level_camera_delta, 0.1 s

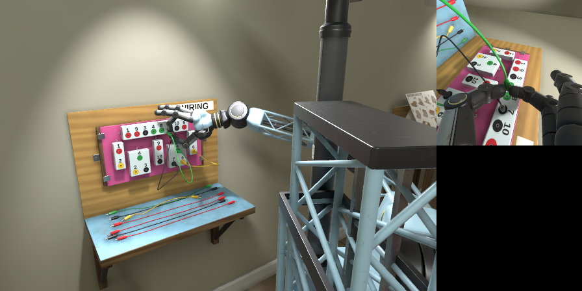R -194 277 1107, -97 23 3, -23 -97 -13, 4, tips 0 -18 159, 30 92 177, 0 9 160, -30 92 177. Base. Camera 1342, 0 29 96, 100 1 0

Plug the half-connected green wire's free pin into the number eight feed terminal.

R500500500500500500496t500510495i500502499m500487493r500502499 B500500500
